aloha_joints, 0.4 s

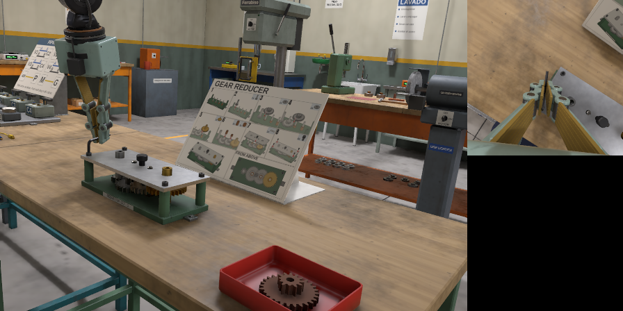R joints -3 20 134 20 15 -41, 613 63 127, 21 10 -97, 42 -91 0, 4. Torso joints 81. Base. Camera 36 -883 356, 74 63 -24, 66 -75 7
[-0.056, 0.343, 2.332, 0.352, 0.263, -0.708, 0.02, 0.081, 0.000, 0.000, 0.000]

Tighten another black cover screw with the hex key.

[-0.076, 0.341, 2.344, 0.041, 0.213, -0.078, 0.00, 0.081, 0.000, 0.000, 0.000]
